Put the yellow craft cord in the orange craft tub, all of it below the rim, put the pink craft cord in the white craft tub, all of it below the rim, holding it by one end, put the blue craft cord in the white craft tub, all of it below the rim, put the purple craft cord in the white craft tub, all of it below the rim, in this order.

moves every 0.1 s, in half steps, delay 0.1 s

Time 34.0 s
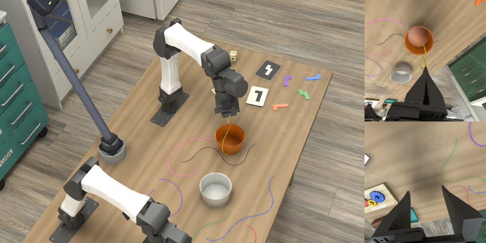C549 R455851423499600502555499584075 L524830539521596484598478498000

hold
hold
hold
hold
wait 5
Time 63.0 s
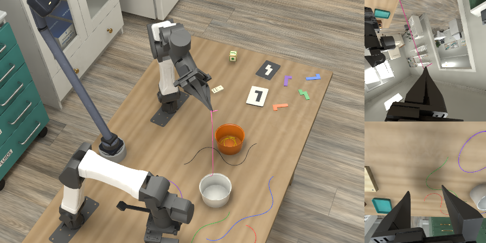C549 R457848436505600500517499599075 L506765487538528412582446518000

L494682467561500527500
L490678459559498527500
L485666458558496524500
L483632468546496521500
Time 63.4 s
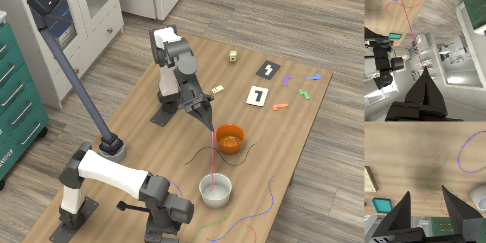C549 R457848436505600500517499599075 L506787482534552421587451505000

L480598478536496516500
L481562492
hold
hold
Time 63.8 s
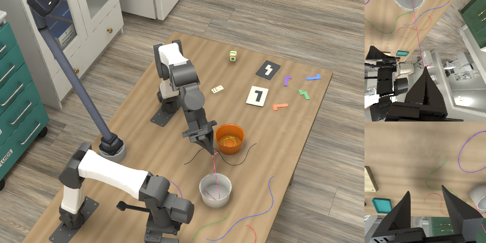C549 R457848436505600500517499599075 L505804477529569433591458496000

hold
hold
hold
L496500502502498500500
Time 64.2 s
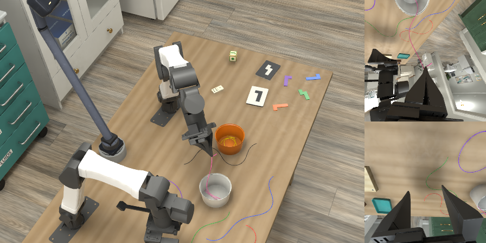C549 R457848436505600500517499599075 L504806477529571435591459495000

hold
hold
L496500500
hold
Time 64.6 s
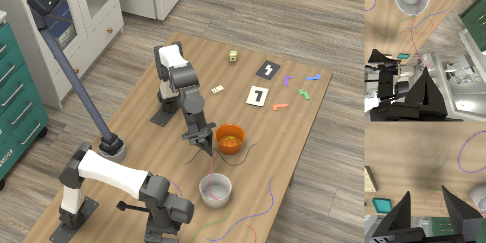C549 R457848436505600500517499599075 L504806478529571435591459495000

hold
hold
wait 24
L498508522506500503500
L501512548511504505500
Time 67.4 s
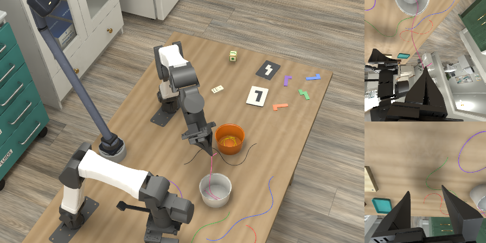C549 R457848436505600500517499599075 L504805478529571435591459495000

L502526589521504508500
R502494500 L500538625531506511500
L503544635535504512500
L499552619537504514500
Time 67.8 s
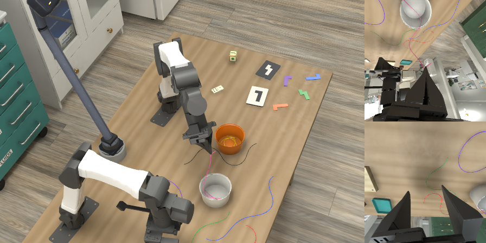C549 R457848436505600500517499599075 L505812486525578443593463491000

L488572553538502516500
L477596485542502517500
L476604447540500517500
L481600432535498514500
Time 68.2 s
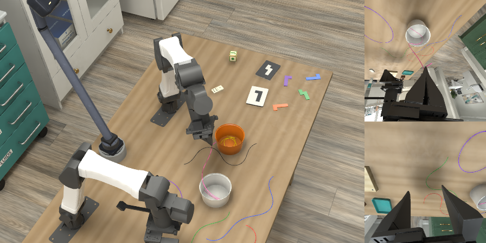C549 R457848436505600500517499599075 L505818495521587455594470486000

L479576453
hold
L489504505508496503500
L493490507
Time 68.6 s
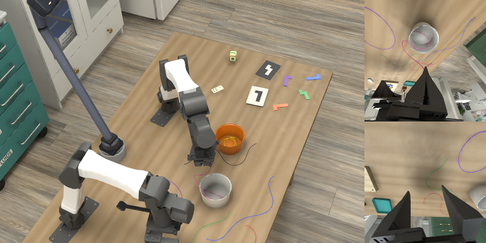C549 R457848436505600500517499599075 L503831486516593466596477482000

hold
hold
hold
L496504502504498500500
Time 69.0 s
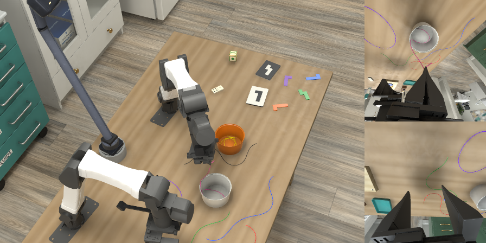C549 R457848436505600500517499599075 L503829487517592465596476483000

hold
hold
hold
hold
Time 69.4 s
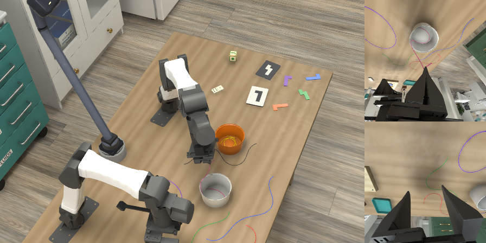C549 R457848436505600500517499599075 L503829487516592465596477483000

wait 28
L514512498502502500500
L534524498502504502500
L568552503506506505500
L598584509509506507500
L627612516513502507500
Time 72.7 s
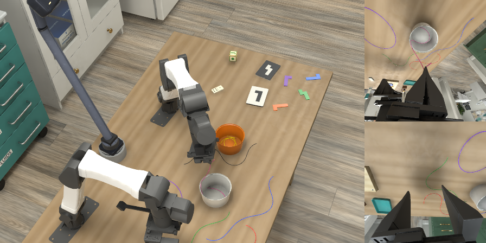C549 R457848436505600500517499599075 L504829487516592465596477482000

L633628519517500510500
L599630515519494512500
L551626512521488514500
L484618500523486515500
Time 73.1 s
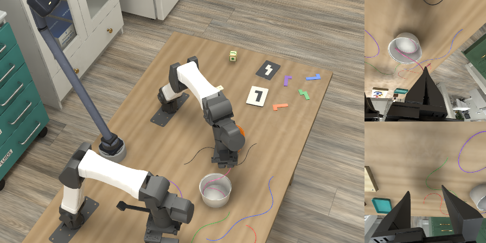C549 R457848436505600500517499599075 L522842491514595473597481485000

L433614491523482513500
L403616481519478512500
L394622476517476510500
L412626476513474507500
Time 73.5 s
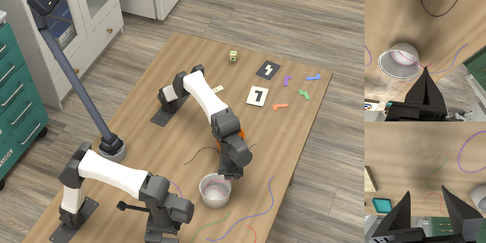C549 R457848436505600500517499599075 L519856492509598483599489489000

L442622481508470505500
L471604485504472500500
L487582489500476498500
L495556487
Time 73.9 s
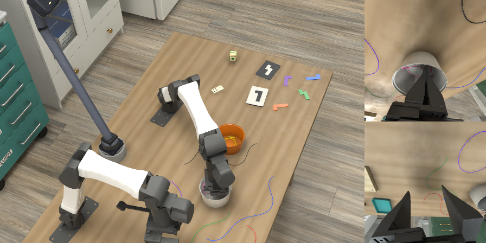C549 R457848436505600500517499599075 L507870491506599490600494497000

hold
L499528492
hold
hold
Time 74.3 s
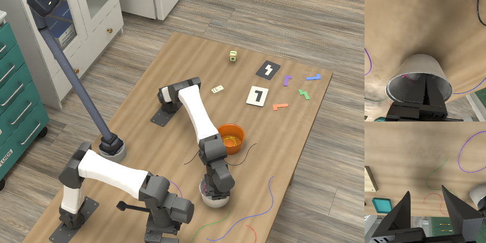C549 R457848436505600500517499599075 L507874489507599488600493503000

hold
hold
hold
L496524504506498501526
hold
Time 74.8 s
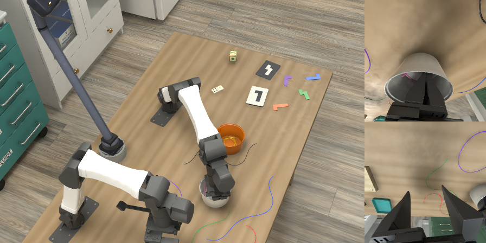C549 R457848436505600500517499599075 L507874489508599488600493503003

hold
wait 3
L496496504504498500500
L493466505
L495434506504496500500
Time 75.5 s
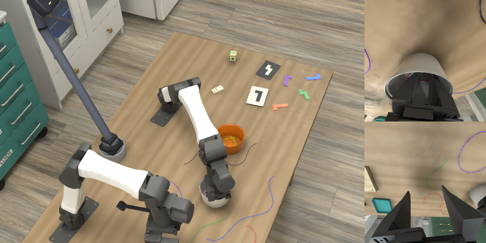C549 R457848436505600500517499599075 L507874489508599488600493503026

L496406504504492500500
L498394504502480502500
L495404511503468506500
L491428523507456511500
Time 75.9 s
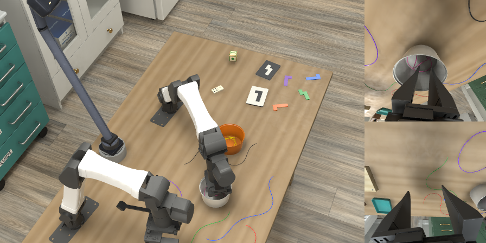C549 R457848436505600500517499599075 L508863487509598485600492505026

L489450529508446515500
L489454529502440516500
L497446528494438515500
L506448523488434515500
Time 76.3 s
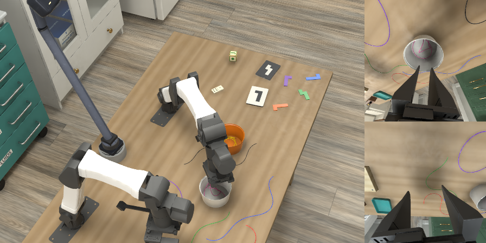C549 R457848436505600500517499599075 L507851487509598483597495523026

L514454516487432513500
L525470511489432513500
L535484508491432513500
L539500508492432515500
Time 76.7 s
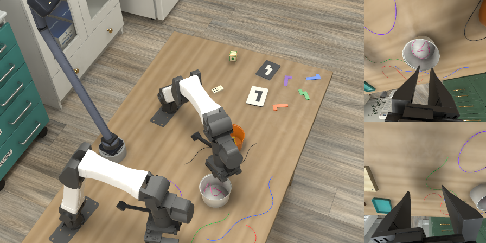C549 R457848436505600500517499599075 L509848490508598484588500548026

L543516513498432518500
L543528513500432518500
L541532511500432518500
L542532507500432518500
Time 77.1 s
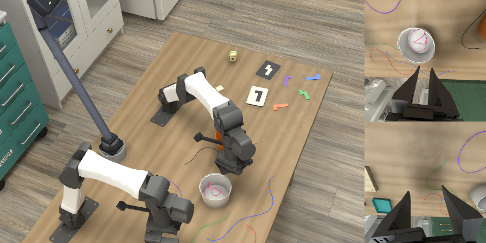C549 R457848436505600500517499599075 L516847491509598482571506571026

L544530503498434518500
L546530501498434518500
L549530497496434516500
L546526501496434516500
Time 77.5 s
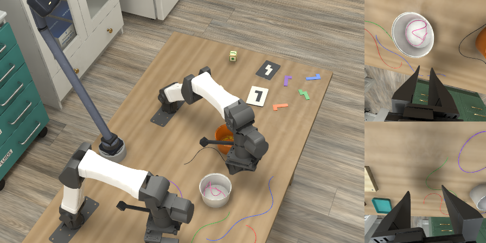C549 R457848436505600500517499599075 L522850493508598484548510587026

L544524505496434516500
L544520503496434516500
L546524503496432516500
L550528503496432516500
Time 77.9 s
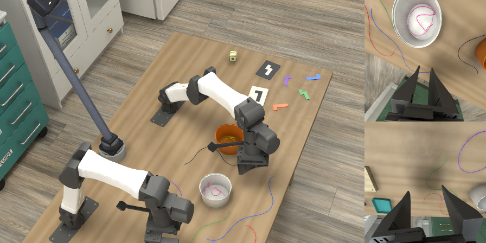C549 R457848436505600500517499599075 L528852494507599484522514597026

L552530504496432516500
L552528502496432516500
L552528502494432515500
L553530498494432515500
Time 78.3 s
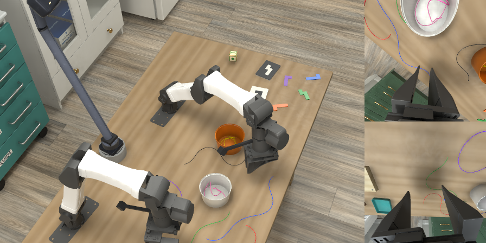C549 R457848436505600500517499599075 L535853496506599486494515599026

L553530498494432513500
L550536500496432516500
L550544503500432518500
L548546505500432518500
